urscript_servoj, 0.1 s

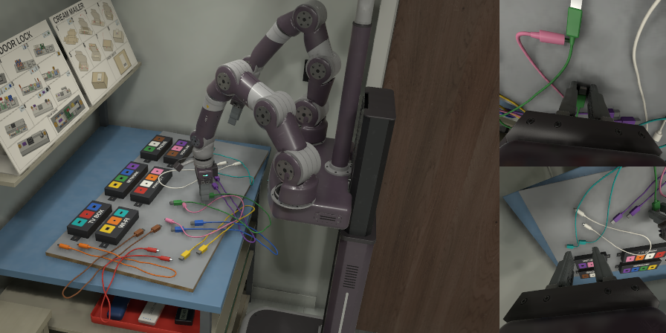R joints 17 -10 21 132 8 22 -19, 334 -260 207, 25 -2 -97, 8 100 0, 36. L joints -31 37 23 100 5 22 -131, 375 -8 28, -4 -2 -100, 39 -92 0, 23. Torso joints 752. Base. Camera -18 1512 1074, 14 -85 -51, -98 -19 6
servoj([0.2916, -0.1683, 0.3672, 2.3082, 0.1373, 0.3888, -0.3357]) # right
rq_move(157) # right
servoj([-0.5372, 0.6413, 0.4009, 1.7453, 0.0899, 0.3783, -2.2869]) # left
rq_move(191) # left
set_torso([0.752])
set_base([0.000, 0.000, 0.0000])

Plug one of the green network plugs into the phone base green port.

servoj([0.2910, -0.1675, 0.3659, 2.3066, 0.1356, 0.3913, -0.3336]) # right
servoj([-0.5338, 0.6480, 0.4030, 1.7396, 0.1076, 0.3777, -2.3133]) # left
rq_move(254) # left
